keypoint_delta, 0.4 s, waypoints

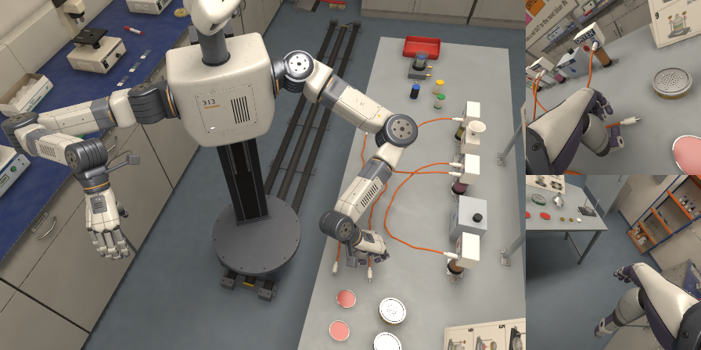R -438 812 474, 0 100 0, 20 0 -98, 96, tips 15 -12 123, 21 106 124, 4 106 125, -13 107 122, -28 104 102. L 217 1089 490, 1 99 -11, -99 0 -11, 13, tips 17 -27 106, 17 -67 108, 7 -44 74, -10 -40 66, -21 -39 60. Base. Camera 1928, -8 78 61, 100 10 0

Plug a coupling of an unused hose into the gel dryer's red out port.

R500500500 L503535482494499500504499500t500501500i500501500m500500499r500500500l501500499 B500500500
